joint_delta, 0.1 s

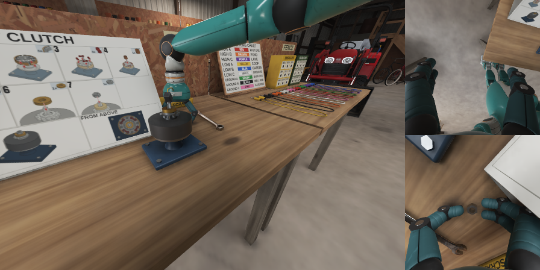R joints 76 60 -73 72 88 -77 -8, 550 -332 -1, 0 0 -100, 80 60 0, 28, tips 0 -23 129, 12 22 130, -12 22 130. L joints 131 79 -88 77 -64 115 -62, 445 356 426, 0 0 -100, 0 -100 0, 126, tips 0 75 145, 12 -74 147, -12 -74 147. Torso joints 475. Base. Head -46 30. Camera 171 -65 213, 60 -62 -50, -72 -70 0

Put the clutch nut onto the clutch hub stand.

R500499500499500500500498t500502500i500498501m500498501 B500500500
